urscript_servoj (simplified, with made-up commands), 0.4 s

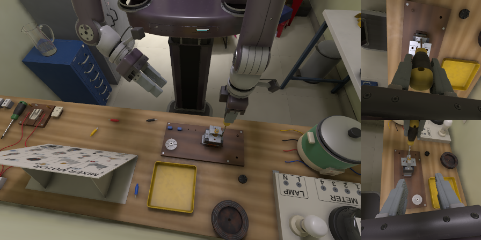R joints 3 -6 69 93 86 50 1, 398 -39 324, 25 75 -62, 92 1 38, 50. L joints 0 22 37 98 1 22 -92, 417 186 239, 2 0 -100, 100 -3 2, 33. Torso joints 874. Base. Camera 738 90 738, -49 -10 -87, -14 99 -4
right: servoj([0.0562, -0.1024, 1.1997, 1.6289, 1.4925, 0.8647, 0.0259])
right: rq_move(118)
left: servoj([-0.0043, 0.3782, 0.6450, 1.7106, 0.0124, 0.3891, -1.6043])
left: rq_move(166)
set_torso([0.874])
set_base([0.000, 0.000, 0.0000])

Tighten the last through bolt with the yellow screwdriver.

right: servoj([0.0562, -0.1015, 1.1989, 1.6283, 1.4918, 0.8647, 0.0271])
left: servoj([-0.0017, 0.3853, 0.6449, 1.7052, -0.0022, 0.3923, -2.4753])
left: rq_move(255)
set_base([0.000, 0.000, 0.0002])
